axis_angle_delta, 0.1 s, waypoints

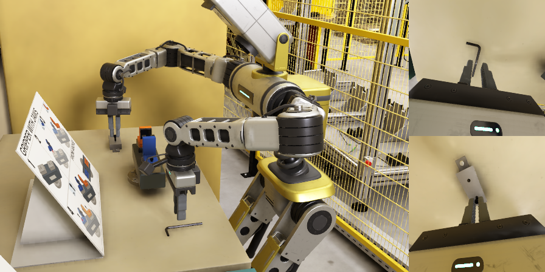R 458 -294 52, 0 0 -100, -97 23 0, 9. L 367 254 43, 0 0 -100, -2 -100 0, 20. Base. Camera 607 1196 611, -28 -89 -36, -96 29 3

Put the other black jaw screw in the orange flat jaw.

right position: -1.3 3.2 3.4; rotation: 0.00 0.00 1.00 29.6; gripper: 0.0
left position: 0.0 0.0 0.1
base: 0.0 0.0 0.0
